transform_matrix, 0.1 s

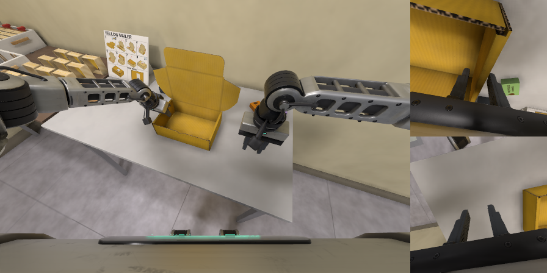R 341 -150 162, 0 0 -100, 34 94 0, 34. L 602 195 54, 40 -15 -91, 35 94 0, 34. Base. Head 0 54. Camera 113 0 539, 58 0 -81, 0 -100 0
right matrix: -0.941 0.339 -0.001 0.341 0.339 0.941 -0.001 -0.150 0.000 -0.002 -1.000 0.162; gripper: 0.034
left matrix: -0.848 0.348 0.399 0.602 0.317 0.937 -0.145 0.195 -0.425 0.003 -0.905 0.054; gripper: 0.034
base: 0.000 0.000 0.000
head: -0.002 0.948

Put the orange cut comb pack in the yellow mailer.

right matrix: -0.941 0.339 0.000 0.341 0.339 0.941 -0.001 -0.150 0.000 -0.001 -1.000 0.162
left matrix: -0.848 0.349 0.399 0.602 0.317 0.937 -0.145 0.195 -0.425 0.003 -0.905 0.099
